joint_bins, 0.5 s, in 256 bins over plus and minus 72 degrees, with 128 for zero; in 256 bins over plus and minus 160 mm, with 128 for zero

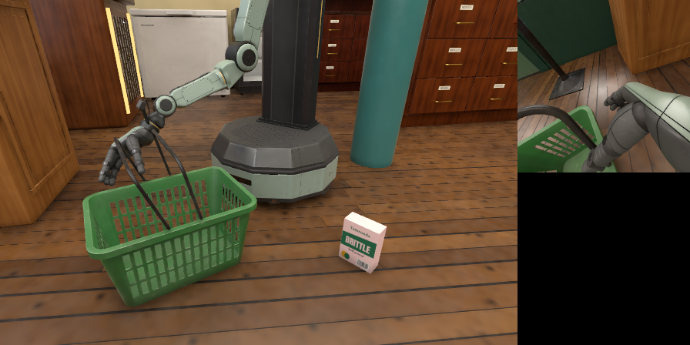R joints 21 10 61 21 -26 51, 675 -143 264, 59 50 -63, 42 -86 -29, 115, tips 19 -13 147, 27 125 149, 5 126 150, -16 126 145. Torso joints 251. Camera 1101 649 656, -75 -50 -44, -56 83 0

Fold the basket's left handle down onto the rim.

128 148 96 135 140 121 255 128 128 128 128 128 128 128 128 128 128 128 128 128
